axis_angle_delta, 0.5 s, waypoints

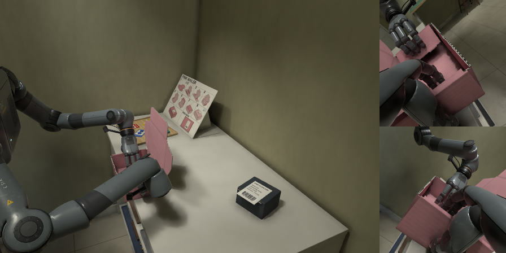R 505 -136 46, 0 43 -90, -2 90 43, 50, tips 17 16 124, 27 82 124, 6 83 125, -16 80 121. L 505 59 18, 1 0 -100, -1 100 0, 59, tips 17 -9 124, 27 -86 124, 6 -83 124, -16 -85 121. Base. Camera 326 -946 681, 39 82 -42, 91 -41 3

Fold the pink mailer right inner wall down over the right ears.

right position: 0.2 0.2 -1.1; rotation: -1.00 -0.01 -0.03 19.1; gripper: 3.7; thumb: 0.1 0.7 -0.1; index: 0.0 -0.7 0.0; middle: 0.0 -0.6 -0.1; ring: 0.0 -0.1 0.0
left position: -0.1 0.6 -1.3; rotation: 0.95 0.32 0.00 2.2; gripper: 5.5; thumb: -0.1 0.0 0.0; index: -0.1 0.6 0.1; middle: 0.0 0.1 0.2; ring: 0.0 0.0 0.0
base: 0.0 0.0 0.0
